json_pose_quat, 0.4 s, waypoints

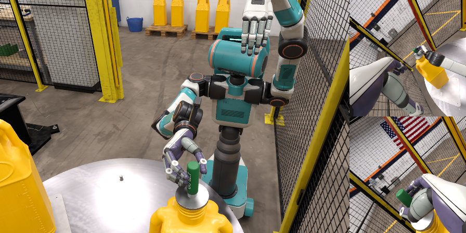R 837 -60 815, 70 69 -17, 71 -71 3, 35, tips 16 23 122, 22 73 123, 4 73 123, -13 72 119, -27 70 108. L 494 19 1014, 0 0 -100, -100 0 0, 93, tips 15 10 122, 21 -103 119, 4 -105 123, -13 -106 119, -28 -101 98. Camera 1259 16 1249, -81 -23 -55, -26 96 -1
{"right": {"position": [0.837, -0.060, 0.815], "rotation": [0.238, -0.704, -0.301, -0.598], "gripper": 0.035, "thumb": [0.016, 0.023, 0.122], "index": [0.022, 0.073, 0.123], "middle": [0.004, 0.073, 0.123], "ring": [-0.013, 0.072, 0.119], "little": [-0.027, 0.070, 0.108]}, "left": {"position": [0.494, 0.019, 1.014], "rotation": [0.000, 0.707, -0.707, 0.000], "gripper": 0.093, "thumb": [0.015, 0.010, 0.122], "index": [0.021, -0.103, 0.119], "middle": [0.004, -0.105, 0.123], "ring": [-0.013, -0.106, 0.119], "little": [-0.028, -0.101, 0.098]}}

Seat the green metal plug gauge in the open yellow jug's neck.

{"right": {"position": [0.838, -0.062, 0.815], "gripper": 0.066, "thumb": [0.015, 0.008, 0.122], "index": [0.021, 0.090, 0.123], "middle": [0.004, 0.088, 0.123], "ring": [-0.013, 0.088, 0.119], "little": [-0.028, 0.089, 0.104]}, "left": {"position": [0.495, 0.018, 1.014], "rotation": [0.001, 0.707, -0.708, 0.000]}}
